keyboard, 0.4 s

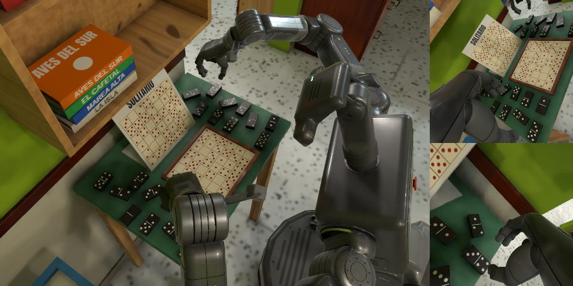R -6 809 813, 1 100 0, -94 1 33, 39, tips 15 20 124, 24 74 125, 7 74 125, -10 40 66, -21 39 60. L -46 672 296, -1 100 -1, 37 0 -93, 66, tips 15 -6 125, 24 -87 125, 6 -88 125, -10 -40 66, -21 -39 60. Base. Camera 877, 0 83 56, 100 0 0

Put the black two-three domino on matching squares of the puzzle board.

L> a21 f63 w36 e32
